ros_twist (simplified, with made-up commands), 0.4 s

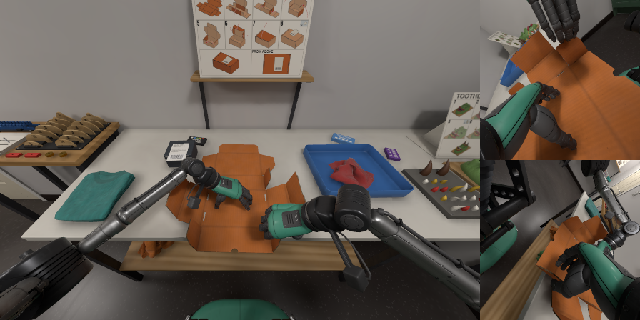R 303 -109 87, 24 -11 -97, 3 99 -10, 27, tips 15 26 124, 21 68 125, 4 68 125, -12 69 122, -28 70 109. L 430 27 15, 2 -2 -100, 0 100 -2, 96, tips 15 10 123, 21 -104 125, 4 -103 125, -13 -104 121, -27 -99 105. Base. Head 0 38. Camera 124 1 535, 73 0 -69, 0 -100 0

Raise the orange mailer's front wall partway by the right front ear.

right_twist: {linear: {x: 0.003, y: -0.004, z: -0.070}, angular: {x: 0.00, y: 0.01, z: 0.01}}
right_gripper: {position: 0.018}
right_thumb: {thumb_x: 0.000, thumb_y: 0.006, thumb_z: -0.001}
right_index: {index_x: 0.000, index_y: -0.008, index_z: 0.000}
right_middle: {middle_x: 0.000, middle_y: -0.005, middle_z: 0.000}
right_ring: {ring_x: 0.000, ring_y: -0.007, ring_z: 0.000}
right_little: {little_x: 0.000, little_y: -0.007, little_z: 0.000}
left_twist: {linear: {x: 0.000, y: 0.000, z: 0.000}, angular: {x: 0.00, y: 0.00, z: 0.00}}
left_gripper: {position: 0.096}
left_thumb: {thumb_x: 0.000, thumb_y: 0.000, thumb_z: 0.000}
left_index: {index_x: 0.000, index_y: 0.000, index_z: 0.000}
left_middle: {middle_x: 0.000, middle_y: 0.000, middle_z: 0.000}
left_ring: {ring_x: 0.000, ring_y: 0.000, ring_z: 0.000}
left_little: {little_x: 0.000, little_y: 0.000, little_z: 0.000}
cmd_vel: {linear: {x: 0.000, y: 0.000}, angular: {z: 0.000}}
head: {pan: 0.00, tilt: 0.00}
